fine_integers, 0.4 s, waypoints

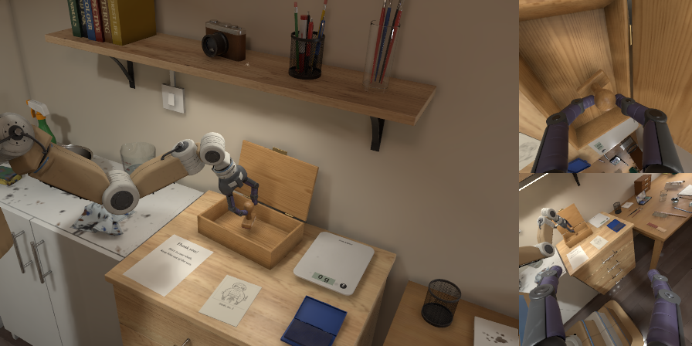R 335 -22 372, 35 76 -54, 74 -58 -35, 126, tips 0 -74 146, 0 74 147. L 383 737 103, 29 37 -89, 26 86 44, 25, tips 0 20 146, 0 -22 146. Camera 935 -263 889, -40 76 -51, 88 48 3
33543,-2194,37158,-21419,-8089,-8804,12610,0,-7438,14612,0,7362,14674,38276,73687,10311,4777,28061,6173,2490,0,1986,14569,0,-2164,14617

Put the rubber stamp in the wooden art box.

33515,-2171,37126,-21420,-8080,-8809,12610,0,-7437,14613,0,7361,14675,38152,73673,7575,4886,28004,6207,1038,0,1073,14284,0,-791,14180
